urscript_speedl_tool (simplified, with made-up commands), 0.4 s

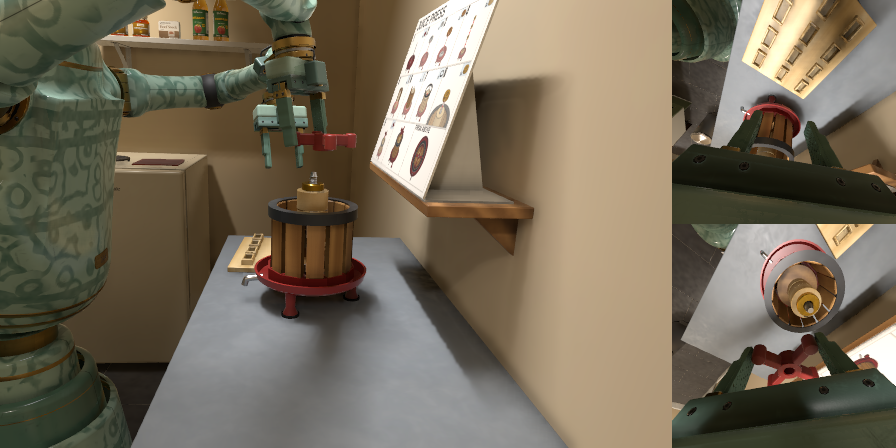R -46 56 795, 17 98 -10, 49 1 87, 82. L -108 129 1048, 13 94 -30, 92 0 39, 60. Base. Camera 362, 1 24 97, 100 -4 0

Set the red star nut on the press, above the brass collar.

right: speedl(in_tool([0.111, 0.114, 0.053, 0.05, 0.01, 0.30]), a=5)
right: rq_move(87)
left: speedl(in_tool([0.000, 0.000, 0.000, 0.00, 0.00, 0.00]), a=5)
left: rq_move(117)
set_base([0.000, 0.000, 0.000])
